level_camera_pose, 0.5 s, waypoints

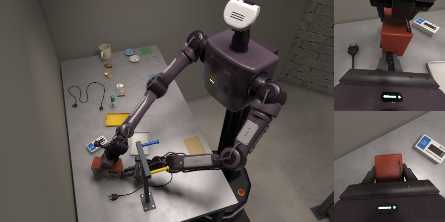R -326 1229 763, -56 83 5, 9 0 100, 70. L -199 1268 739, -83 55 9, 11 1 99, 17. Base. Camera 2103, 0 74 68, 100 -1 0
R419807441444583505509500600070 L450817435417555509511501599017 B500500500

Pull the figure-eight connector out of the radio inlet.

R416808441443582506511500599060 L458818434418556509511501599000
